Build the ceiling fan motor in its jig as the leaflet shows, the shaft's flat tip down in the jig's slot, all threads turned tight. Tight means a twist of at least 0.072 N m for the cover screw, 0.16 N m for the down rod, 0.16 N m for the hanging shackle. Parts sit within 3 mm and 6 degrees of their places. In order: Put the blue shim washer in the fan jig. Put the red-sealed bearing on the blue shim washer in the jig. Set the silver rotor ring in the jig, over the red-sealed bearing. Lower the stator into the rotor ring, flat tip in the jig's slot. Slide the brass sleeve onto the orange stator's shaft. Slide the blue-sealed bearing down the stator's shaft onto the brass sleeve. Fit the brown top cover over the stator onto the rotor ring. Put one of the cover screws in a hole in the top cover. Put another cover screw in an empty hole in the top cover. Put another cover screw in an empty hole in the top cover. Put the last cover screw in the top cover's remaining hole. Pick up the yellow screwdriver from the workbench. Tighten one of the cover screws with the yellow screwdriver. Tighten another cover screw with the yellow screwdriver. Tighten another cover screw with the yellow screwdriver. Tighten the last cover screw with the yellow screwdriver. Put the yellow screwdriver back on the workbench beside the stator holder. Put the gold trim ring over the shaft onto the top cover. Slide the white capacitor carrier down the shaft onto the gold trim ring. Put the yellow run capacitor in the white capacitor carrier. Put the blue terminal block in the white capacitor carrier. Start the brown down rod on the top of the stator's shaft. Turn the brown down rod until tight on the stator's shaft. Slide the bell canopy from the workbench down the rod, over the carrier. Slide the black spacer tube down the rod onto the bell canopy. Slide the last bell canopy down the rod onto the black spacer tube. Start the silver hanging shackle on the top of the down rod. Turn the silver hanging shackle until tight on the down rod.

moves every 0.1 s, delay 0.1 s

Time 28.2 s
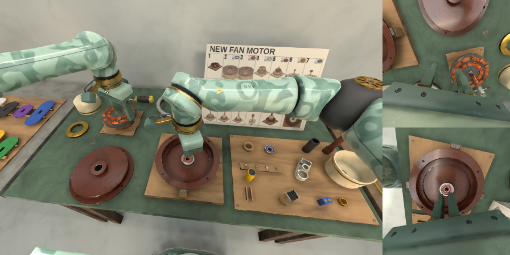C551 R497603311500600501474499597010e568547301 L443599347500600500416500555041e389541295 E506550

R528499493499536500505 L545518524501534499500
R529505492499537500506 L545518524501534499500
R529507491500537500500 L544518523501534500500
R529507492500537500503 L545518523501535500500
R529506492500537500500 L545518524501535500500
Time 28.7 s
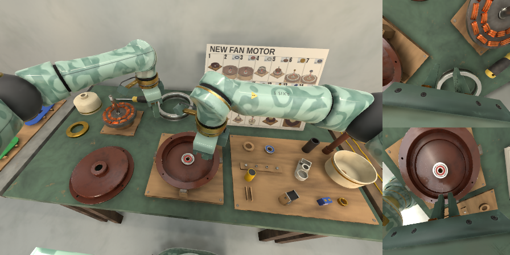C551 R513603307500600500545500590013e584553296 L468609360500600499469501595034e418551309 E506550

R529505492500537500500 L542516523501532500500
R529504491500537500500e526514485 L526511514501520500500
R529503491500537500505e525514484 L510505505502508500500
R528503491500536500500e525512483 L500501501
R528502492500536500503e525506483 L499500500501500499500
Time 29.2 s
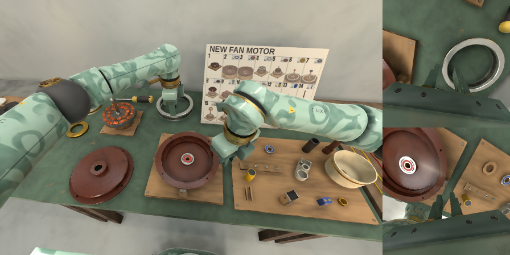C551 R528605303500600500591500543018e598560288 L479613366500600500500500600034e433554311 E506550

R530501492500537500500
R530501492500537500503
R529502491499536500500e524502479
R529501492499537500500e524498479
R529501492500537500500
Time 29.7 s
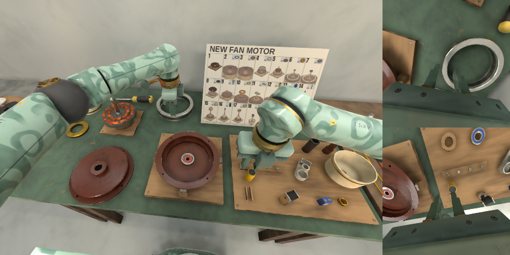C551 R542605299500600500599500484024e609562279 L479613367501600500500500600034e433555311 E506550

R529501492500537500505
R529501491500537500500 L500501500
R530501492500537500503
R529502492500536500500
R529502492499536500503
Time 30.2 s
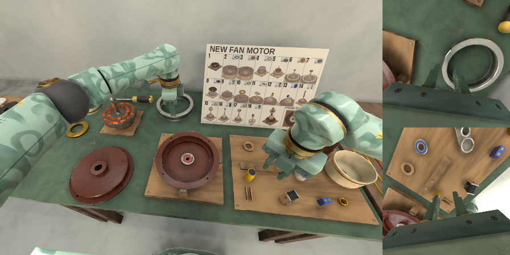C551 R557605295499600501567501426032e620563266 L479613367501600500500500600034e433555311 E506550

R529501491499537500500
R528501492500534500500
R518501495500522500500e507503482
Re500508494
R502501499500504499500e497511497
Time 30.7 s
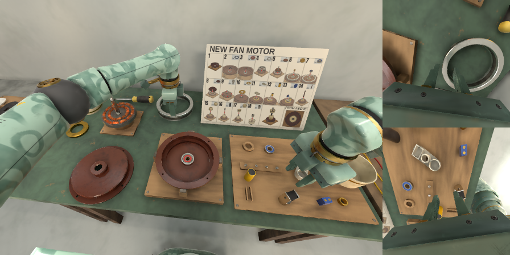C551 R569605292499600500520500402035e628564252 L479613367501600500500500600034e433555311 E506550

R512501496500516499500e501508488
R523502493500529500500
R530504491500536500500
R530505492500537500500
R529506492500537500500
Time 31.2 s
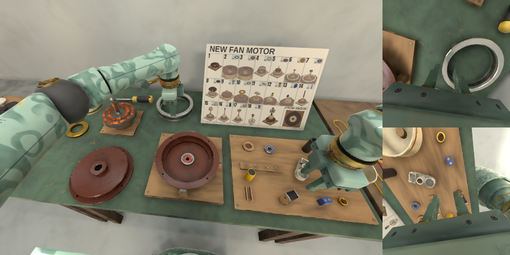C551 R579605290500600500479500402035e630567243 L479613367501600500500500600034e433555311 E506550

R529507492500536500500
R529508492500536500500
R528509492500537500500e504496472
R527511492500537500500e501500474
R527513492500537500500e499504475
